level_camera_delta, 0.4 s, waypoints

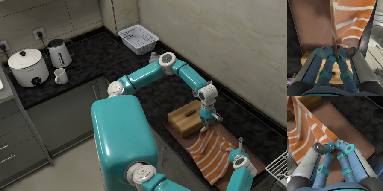R 363 1079 712, 12 62 78, 65 54 -53, 0, tips 0 -5 123, 4 0 123, 0 6 125, -7 0 127. L 260 1068 880, 9 99 -6, -24 -4 -97, 0, tips 0 7 124, 4 0 123, 0 -5 127, -8 0 128. Base. Camera 1259, -5 69 72, 100 7 0

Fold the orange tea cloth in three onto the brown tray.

R520501512500500500500t500534468i458500449m500455444r550500440 L519500513501500500500t500464466i460500450m500553437r553500437 B500500500
